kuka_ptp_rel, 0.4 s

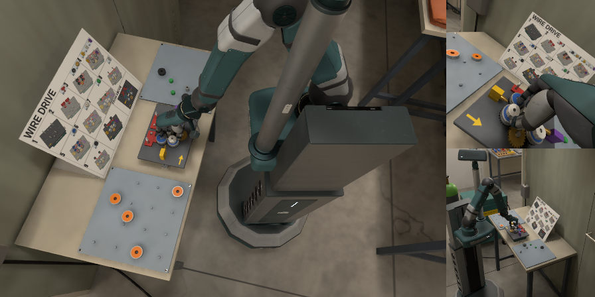R joints -90 30 133 -20 15, 41 463 957, -15 3 -99, 21 98 0, 18, tips 11 22 124, 15 66 125, 6 44 74. Torso joints 728. Base. Camera -375 330 1827, 39 -5 -92, -2 -100 5

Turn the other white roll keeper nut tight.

PTP_REL {A1 -2.13, A2 -1.51, A3 3.50, A4 -1.93, A5 -0.25}
GRIP(11.6)
SET_thumb({thumb_x 2.6, thumb_y 3.7, thumb_z -0.1})
